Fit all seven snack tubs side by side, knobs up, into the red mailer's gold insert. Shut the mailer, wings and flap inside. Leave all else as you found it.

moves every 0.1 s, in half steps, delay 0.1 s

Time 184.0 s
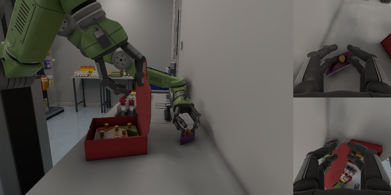C513 R489514346544585530415550483024t518480646i518520647m482520647r482480646e407507356 L542566401506557418400500492023t518519647i518480647m482480647r482520646e468499460

L496478501
L496460499502500500500
L497448496513502502500
L501446494525504501500
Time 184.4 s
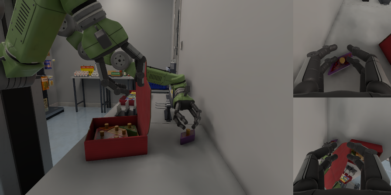C513 R490514346544585530415550483024t518480646i518520647m482520647r482480646e407507356 L542561401506558419400500492024t518520647i518480647m482480647r482520646e466500460

L510458490529504500500
L514478487529502502500
L506502491527502503500
L493518497525504501500
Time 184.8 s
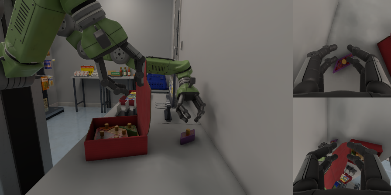C513 R489514346544585530415550483024t518480646i518520647m482520647r482480646e407507356 L545555399504573432400500495024t518520647i518480647m482480647r482520646e467493456

L482524502520504500500
L480516504514502499500
L484508503508500500500
hold
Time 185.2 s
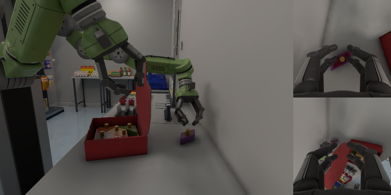C513 R489514346544585530415550483024t518480646i518520647m482520647r482480646e407507356 L542560399502581442400500497024t518520647i518480647m482480647r482520646e467491452

hold
L498502500
L498514500
L498528502
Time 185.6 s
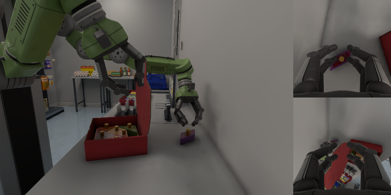C513 R489514346544585530415550483024t518480646i518520647m482520647r482480646e407507356 L542560399502582442400500497024t518520647i518480647m482480647r482520646e467492452

L498532502
L498528502
L496516501
hold
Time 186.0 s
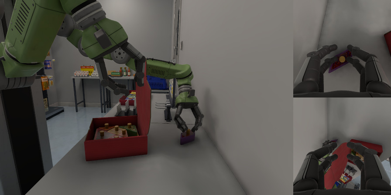C513 R489514346544585530415550483024t518480646i518520647m482520647r482480646e407507356 L542567399502582442400500497024t518520647i518480647m482480647r482520646e469492452

L496498501
hold
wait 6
Lt500494500i500505500m500505500r500496500
hold
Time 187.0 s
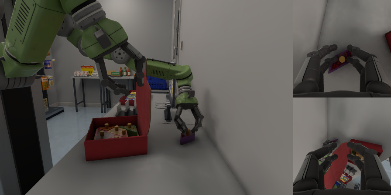C513 R489514346544585530415550483024t518480646i518520647m482520647r482480646e407507356 L542567399502582442400500496024t518519647i518480647m482480647r482520646e469492452

Lt500494500i500505500m500505500r500496500
Lt500494500i500505500m500505500r500495500
Lt500494500i500505500m500505500
Lt500494500i500505500m500505500r500495500
